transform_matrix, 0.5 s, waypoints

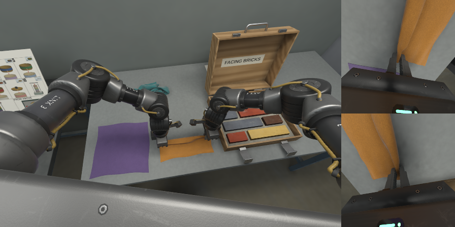R 488 -131 21, 0 0 -100, 96 28 0, 10. L 424 90 22, 0 0 -100, -96 -27 0, 10. Base. Head 7 57. Camera 120 8 778, 54 7 -84, 12 -99 0
right matrix: -0.280 0.960 0.001 0.488 0.960 0.280 0.001 -0.131 0.001 0.001 -1.000 0.021; gripper: 0.010
left matrix: 0.274 -0.962 -0.004 0.424 -0.962 -0.274 0.004 0.090 -0.005 0.003 -1.000 0.022; gripper: 0.010
base: 0.000 0.000 0.000
head: 0.121 0.999

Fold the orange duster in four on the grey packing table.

right matrix: -0.280 0.960 0.002 0.491 0.960 0.280 0.001 -0.131 0.000 0.002 -1.000 0.018; gripper: 0.007
left matrix: 0.274 -0.962 -0.003 0.427 -0.962 -0.274 0.003 0.090 -0.004 0.002 -1.000 0.018; gripper: 0.007
head: 0.123 0.998
